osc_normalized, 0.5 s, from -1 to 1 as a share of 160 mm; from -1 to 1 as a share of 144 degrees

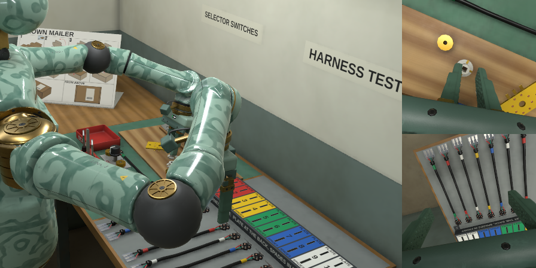R 381 -322 233, 0 0 -100, 0 100 0, 110. L 571 212 65, -27 -4 -96, -17 99 1, 21. Base. Camera -77 -1044 764, 47 78 -41, 87 -49 6

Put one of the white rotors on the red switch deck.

[0.000, 0.000, 0.000, 0.000, 0.000, 0.000, -1.00, 0.014, -0.004, -0.009, -0.002, -0.001, 0.000, 0.61, 0.000, 0.000, 0.000]
